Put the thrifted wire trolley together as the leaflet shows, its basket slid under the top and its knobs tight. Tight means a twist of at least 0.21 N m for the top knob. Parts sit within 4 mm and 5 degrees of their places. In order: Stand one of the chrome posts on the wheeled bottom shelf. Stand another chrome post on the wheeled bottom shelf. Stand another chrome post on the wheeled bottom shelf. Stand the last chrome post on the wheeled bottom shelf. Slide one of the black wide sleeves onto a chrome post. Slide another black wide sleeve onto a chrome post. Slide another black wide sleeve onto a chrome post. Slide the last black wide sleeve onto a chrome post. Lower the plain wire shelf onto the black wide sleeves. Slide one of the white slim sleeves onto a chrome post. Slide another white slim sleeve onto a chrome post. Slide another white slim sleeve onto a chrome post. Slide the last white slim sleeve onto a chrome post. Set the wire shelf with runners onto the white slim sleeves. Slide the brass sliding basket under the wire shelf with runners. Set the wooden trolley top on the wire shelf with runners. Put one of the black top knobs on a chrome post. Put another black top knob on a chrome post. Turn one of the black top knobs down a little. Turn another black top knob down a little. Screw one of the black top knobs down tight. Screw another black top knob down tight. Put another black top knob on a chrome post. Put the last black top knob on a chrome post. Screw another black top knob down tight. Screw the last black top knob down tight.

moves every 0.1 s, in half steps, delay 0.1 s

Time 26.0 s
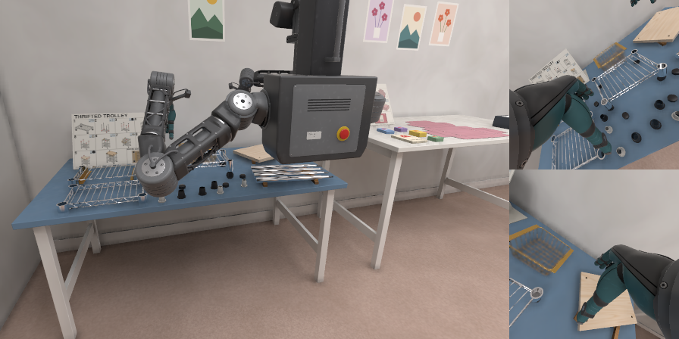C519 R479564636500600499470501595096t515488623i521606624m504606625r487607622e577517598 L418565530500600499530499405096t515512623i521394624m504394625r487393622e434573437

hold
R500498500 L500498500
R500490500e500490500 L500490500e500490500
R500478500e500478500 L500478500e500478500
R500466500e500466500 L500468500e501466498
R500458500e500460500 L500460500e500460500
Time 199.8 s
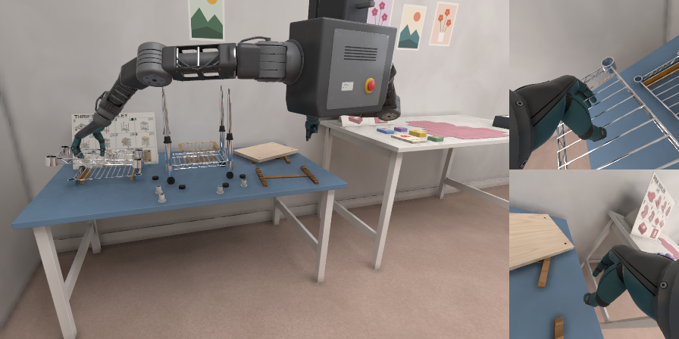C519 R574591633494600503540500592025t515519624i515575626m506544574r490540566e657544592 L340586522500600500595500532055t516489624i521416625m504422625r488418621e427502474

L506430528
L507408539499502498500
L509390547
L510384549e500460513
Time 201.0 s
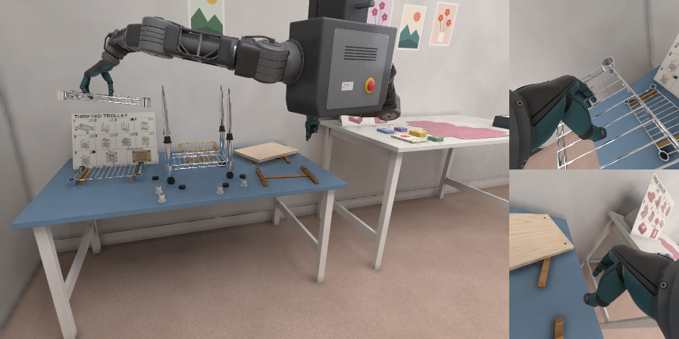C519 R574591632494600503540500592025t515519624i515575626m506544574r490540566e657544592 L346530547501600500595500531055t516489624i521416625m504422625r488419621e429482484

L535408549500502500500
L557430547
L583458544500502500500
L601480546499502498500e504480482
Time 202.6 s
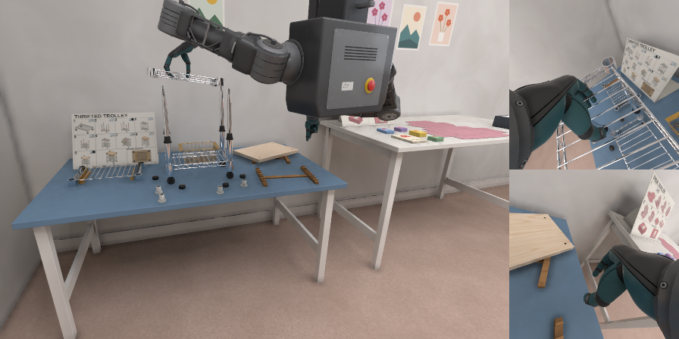C519 R574591632494600503540500592025t515519624i515575626m506544574r490540566e657544592 L417513589499600500596501528055t514490624i521417625m504422625r488418621e438468504

L523500513e508498514
Le504498507
Lt503483498
L505500504
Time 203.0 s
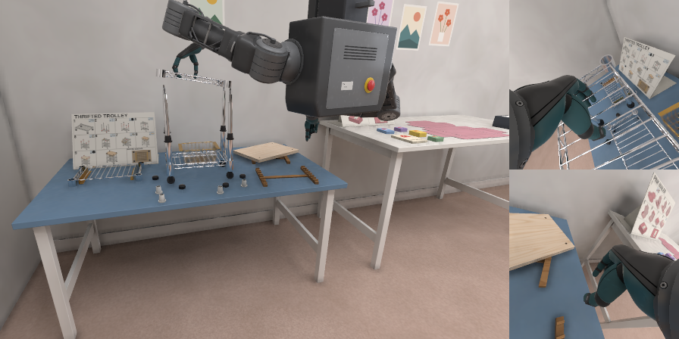C519 R573591632494600503539500592025t515519624i515575626m506544574r490540566e657543592 L423514592499600500596501528055t514488624i521415625m504422624r487417622e440468508

hold
hold
L504502503504500491500
L503508501508500485500
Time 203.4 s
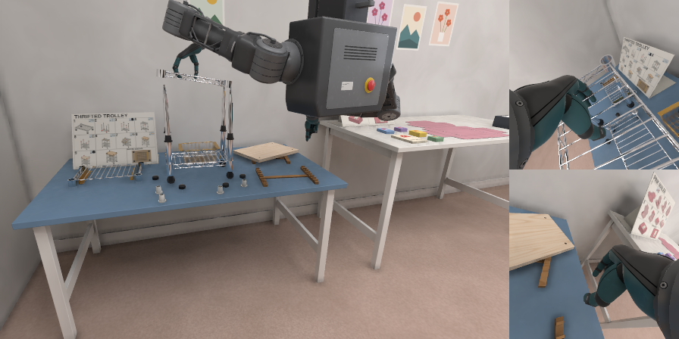C519 R573591632494600503540500592025t515519624i515575626m506544574r490540566e657543592 L423514592500600500596500528055t515488624i521415625m504422624r487417622e440468508

L500516500510500481500
L500524500510500481500
L501532502508500485500
L504538503
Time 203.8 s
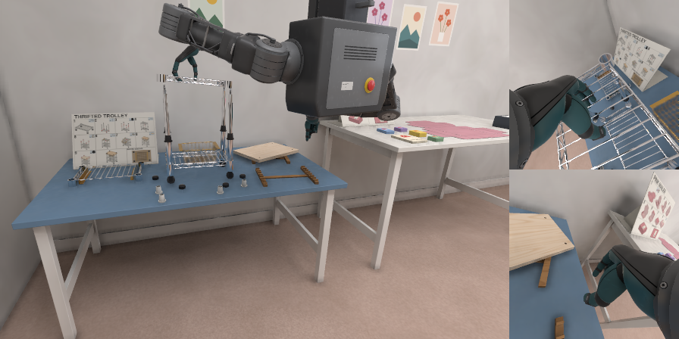C519 R573591632494600503540500592025t515519624i515575626m506544574r490540566e657543592 L423518591512599506595487529054t515487624i521415625m504422624r487418622e438471505

L505542504
L505542504502500499500e496512497
L504542503i499513500r501504499e497510499
L504542503
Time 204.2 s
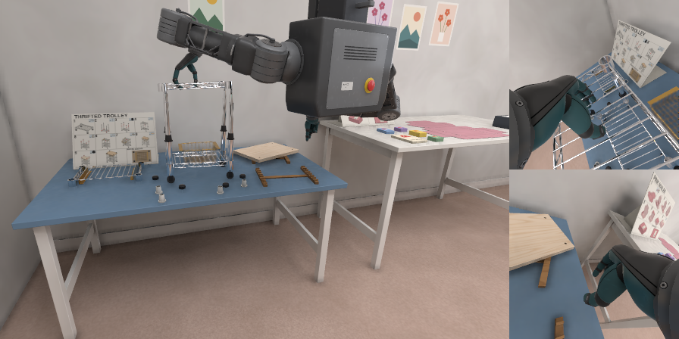C519 R573591632494600503540500592025t515519624i515575626m506544574r490540566e657544592 L423525591514599508594485529050t516484624i521415625m504423624r487419622e436474504

L505546504t500490498i500512500r501504499
L509550504
L511546503t499494500m500498501r500502500
L512540501t500492500r500502500
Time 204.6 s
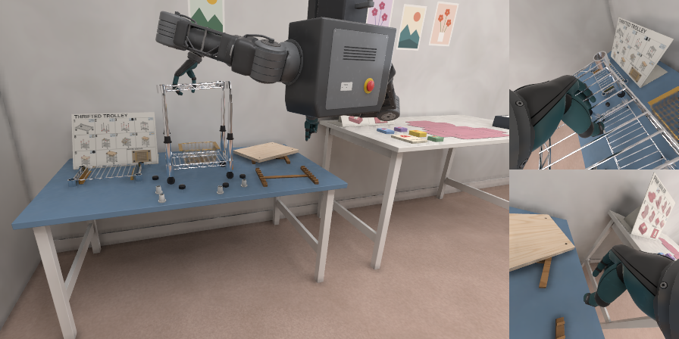C519 R573591633494600503540500592025t515519624i515575626m506544574r490540566e657544592 L422531592513599508594485529044t516479623i521415624m504424624r488423621e435477504

L514534501
hold
Lr500500501
hold
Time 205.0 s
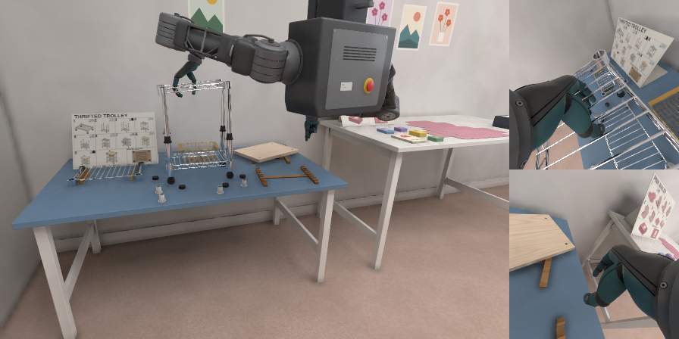C519 R573591633494600503540500592025t515519624i515575626m506544574r490540566e657544592 L422533592512599509594486530047t516482624i521415624m504423625r488423621e435478504

hold
L519520501497504495500
L523516501497506495500
L525512500497506495500
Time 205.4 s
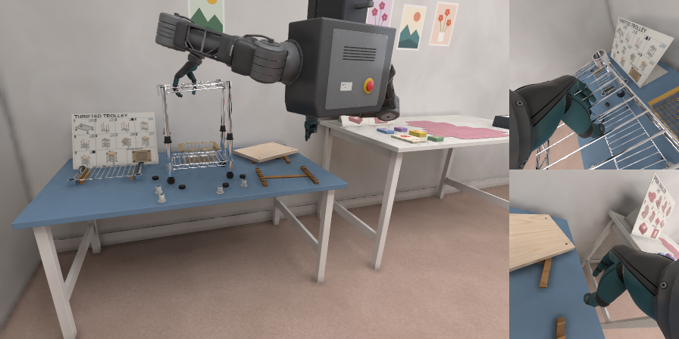C519 R573591633494600503540500592025t515519624i515575626m506544574r490540566e657544592 L422533592513599508594485529048t516482624i521416624m504423625r488422622e435478504

L517508498
L505494497499502498500
L502494499499502498500
hold
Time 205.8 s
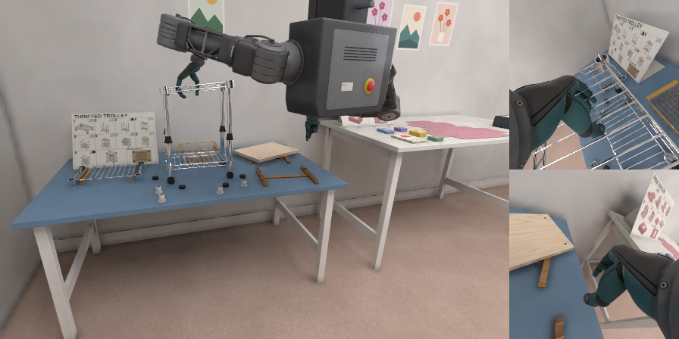C519 R573591633494600503540500592025t515519624i515575626m506544574r490540566e657544592 L426534592515599506595484527046t516482624i521418624m504424625r488422622e435478504

hold
hold
hold
L498504501503500501500
L496512502505500504500
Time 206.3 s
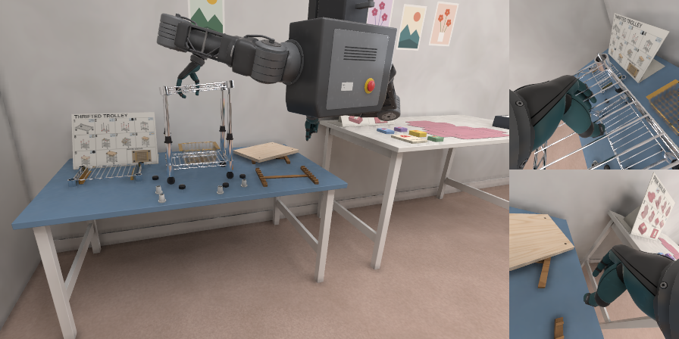C519 R573591633494600503540500592025t515519624i515575626m506544574r490540566e657544592 L426534592515599506595484527046t516482624i521418624m504424625r488422622e435478504

L495522503506500508500
L493534504508498511500
L493546504508498511500i499508500r500503499e496510497
L495552503510498510500
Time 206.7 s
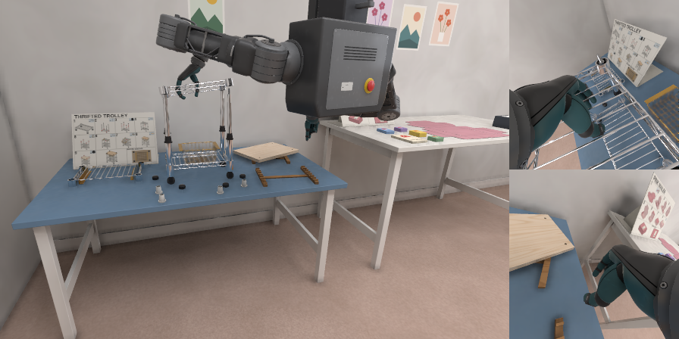C519 R573591633494600503540500592025t515519624i515575626m506544574r490540566e657544592 L424536593510599510596488526046t516482624i521418624m504424625r488420622e435479504

L497552499508498507500i500509501r500503500
L501556497504498503500
L505556493500498500500
Lt500488499i500509500r499503500
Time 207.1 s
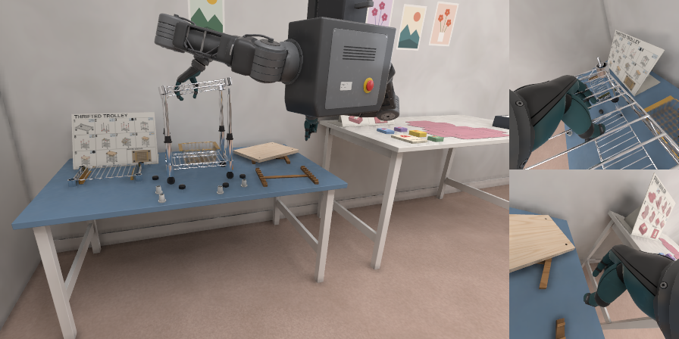C519 R572591633493600503540500592025t515519624i515575626m506544574r490540566e657544592 L422537595502599517596494526046t517483623i521418625m504425625r488419621e435479503

hold
L509554491r500503500
hold
L510554488
L514558484499498494500
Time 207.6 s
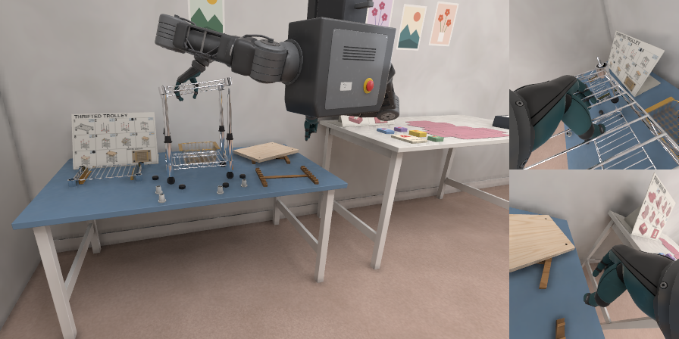C519 R572591633493600503540500592025t515519624i515575626m506544574r490540566e657544592 L422537595501599517596494527046t517483623i521418625m504425625r488417621e435479504

L516558483
hold
L513558486
hold
hold
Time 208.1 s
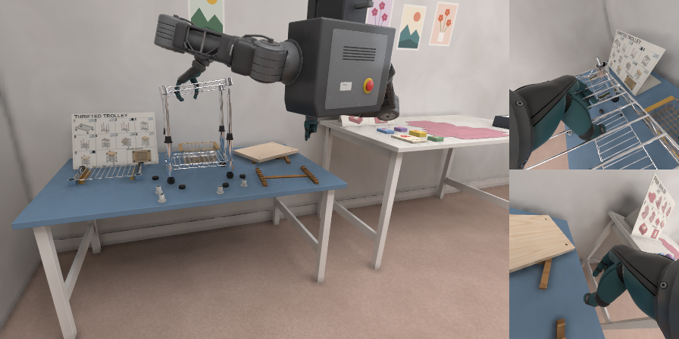C519 R572591633493600503540500592025t515519624i515575626m506544574r490540566e657544592 L422538594502599517596494527047t517484623i521418625m504424625r488417621e434479503

hold
L510554488
L510548490
L510540490
L509530491500500496500
L505518493
L504510495
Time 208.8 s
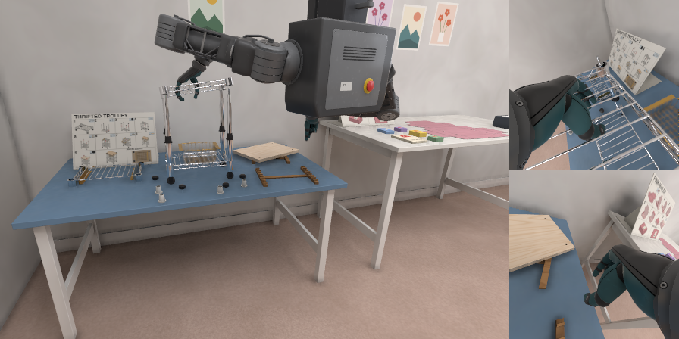C519 R573591633494600503540500592025t515519624i515575626m506544574r490540566e657544592 L423537594503599516596493527047t517483623i521419625m504425625r488417621e434479503

L503506496
L501504497
L501504497
hold
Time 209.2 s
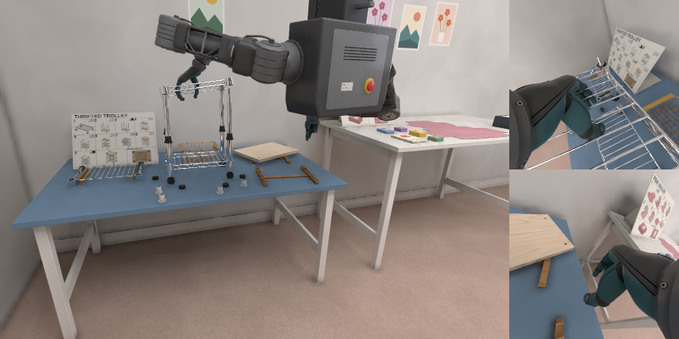C519 R573590633494600503540500592025t515519624i515575626m506544574r490540566e657544592 L423537594504599516596492527045t517481623i521419625m504425625r488418621e434479503

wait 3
L499502498
L499498498
L499494498504498503500
L498488501506500506500
L495486503509500509500e501486493
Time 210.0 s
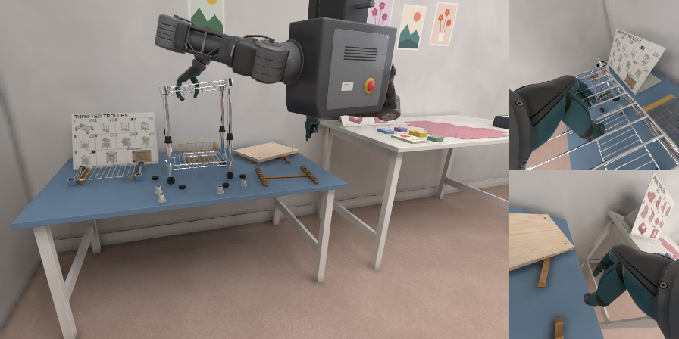C519 R574591633494600503540500592025t515519624i515575626m506544574r490540566e657544592 L423536594503599517596493527045t516481623i521418625m504425625r488418621e434479502

L493488504510500510500e500488491
L493490504510498510500
L495492503510500510500
L493490504510500510500
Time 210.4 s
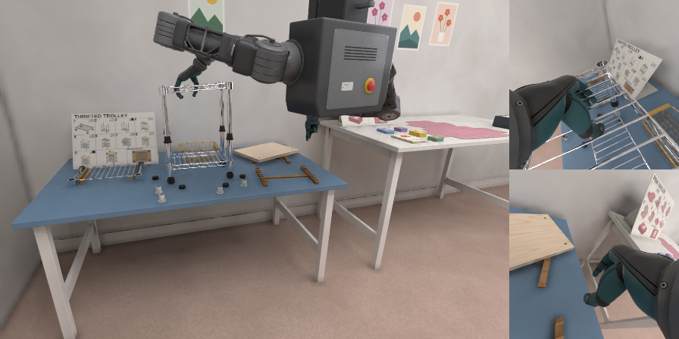C519 R574591632494600503540500592025t515519624i515575626m506544574r490540566e657544592 L422535594495597523596498527044t516481623i521418625m504425625r488419621e434477501

L495492503510500510500
L495494503506500508500
L496496500506500506500
hold
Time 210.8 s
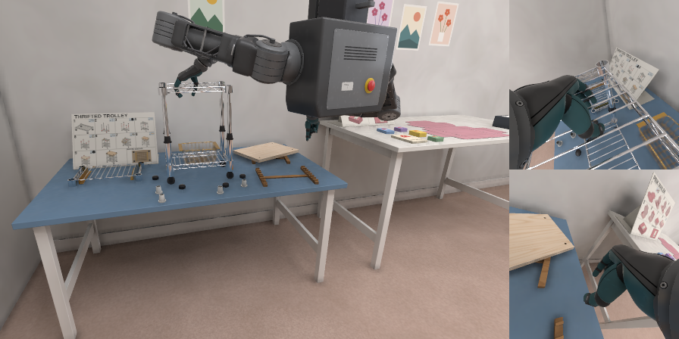C519 R574591632494600503540500592025t515519624i515575626m506544574r490540566e657544592 L421534595489595529596503526044t516481623i521418625m504425625r488419621e433477499

hold
hold
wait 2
L501496502497500499500t502490500
hold
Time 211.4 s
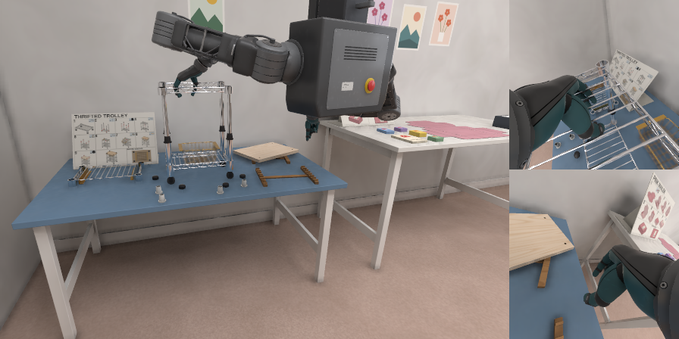C519 R574591632494600503540500592025t515519624i515575626m506544574r490540566e657544592 L420533595488595530596504527044t516481623i521418625m504425625r488419621e433477499

L499498503495498498500
L499500503493498499500
L499502503493498499500
L501506502
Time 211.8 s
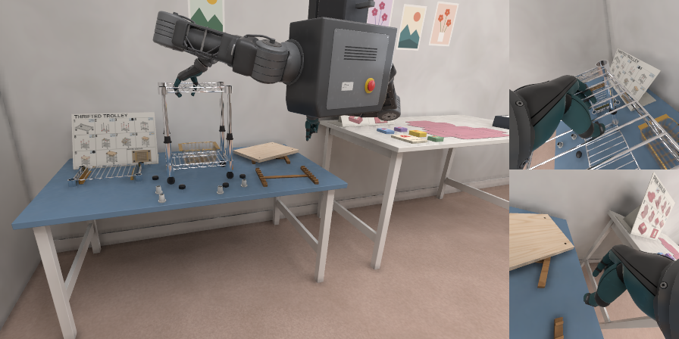C519 R574591632494600503540500592025t515519624i515575626m506544574r490540566e657544592 L420533595487595527596505527045t517482624i521418625m504425625r488419621e434477501

L500510500497500499500
L500510500
L498510501
L498510501
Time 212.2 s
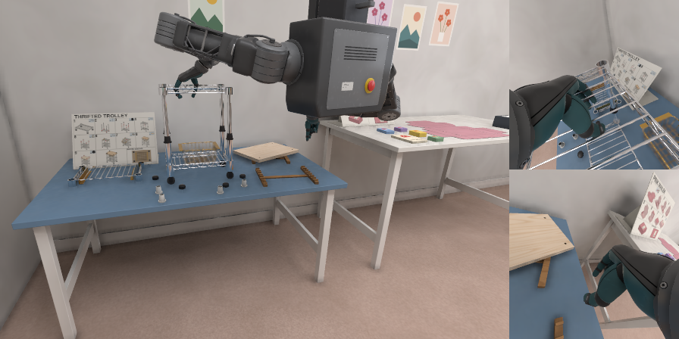C519 R574591632494600503540500592025t515519624i515575626m506544574r490540566e657544592 L421535596487596525596506527045t517482624i521418625m504425625r488419621e434478502

L500510500
L500510500
L500510500
L498510501
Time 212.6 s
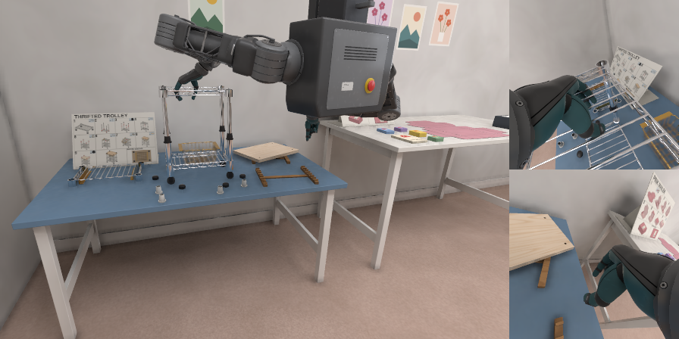C519 R574591632494600503540500592025t515519624i515575626m506544574r490540566e657544592 L420538596487596525596506527045t517482624i521418625m504425625r488419621e434479502

L500508500
L500510500
L500510500
L498510501
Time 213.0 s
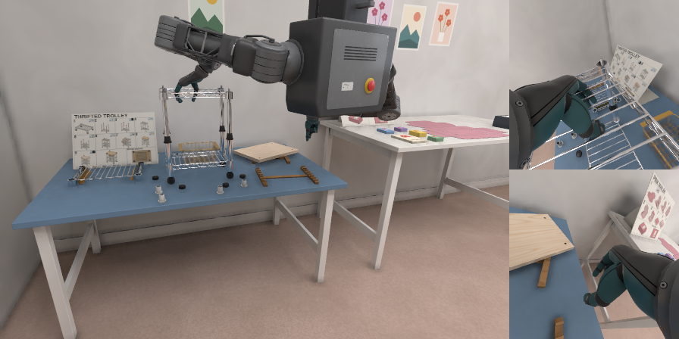C519 R574591632494600503540500592025t515519624i515575626m506544574r490540566e657544592 L420540596487596525596506527045t517482624i521418625m504425625r488419621e434480503

L500508500
L500510500
L500510500e501498502
L498510501
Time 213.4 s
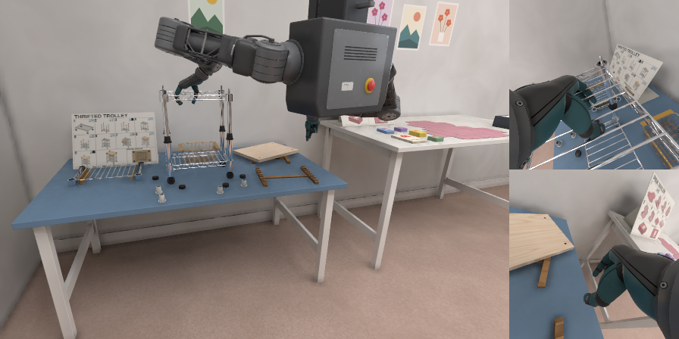C519 R574591632494600503540500592025t515519624i515575626m506544574r490540566e657544592 L421543596487596525596506527045t517482624i521418625m504425625r488419621e434481503

L500508500
L500510500
L500508500
L498506501
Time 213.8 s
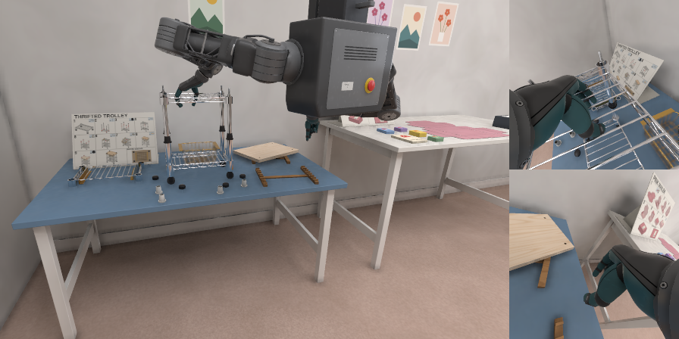C519 R574591633494600503540500592025t515519624i515575626m506544574r490540566e657544592 L420545596487596525596506527045t517482624i521418625m504425625r488419621e434481503

hold
hold
hold
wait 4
L499508498
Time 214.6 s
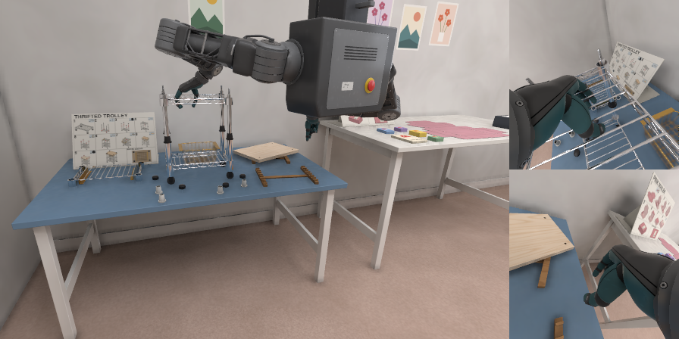C519 R574591632494600503540500592025t515519624i515575626m506544574r490540566e657544592 L420546596487596525596506527045t517482624i521418625m504425625r488419621e434482504

L499524498t501488498m500497500
L500548500
L499564503e501526515
L498576501e502528517
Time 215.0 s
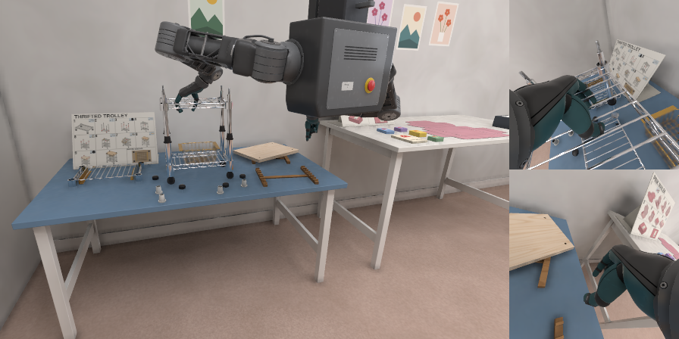C519 R574591632494600503540500592025t515519624i515575626m506544574r490540566e657544592 L420553596487596525596506527043t517479623i521418625m504425624r488419621e434484504

L500578500t501492500i499509500m500498500r500503500e503530519
L499580498e503534519
L500574500e503532514
L500556500
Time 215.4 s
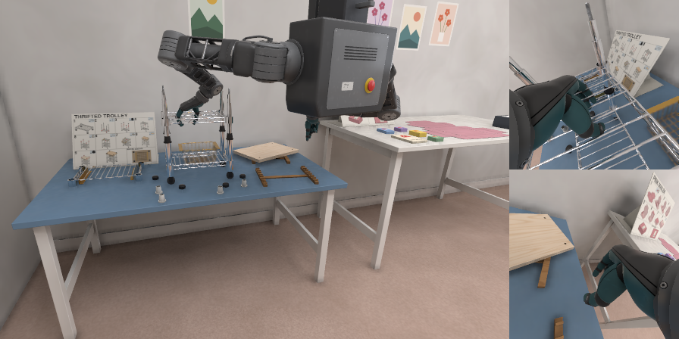C519 R574591632494600503540500592025t515519624i515575626m506544574r490540566e657544592 L420569595487596525596506527044t517480623i521418625m504426624r488420621e434490507

L500536500
L497516499
hold
hold
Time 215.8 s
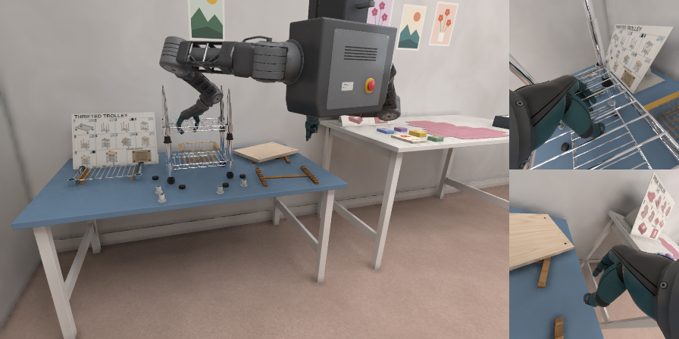C519 R574591632494600503540500592025t515519624i515575626m506544574r490540566e657544592 L420576595487596525596506527044t517481623i521418625m504426624r488420621e435494509

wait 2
L501498502
L503500501
L504504500499500498500
L504506500t500489499m500497501
L503508501
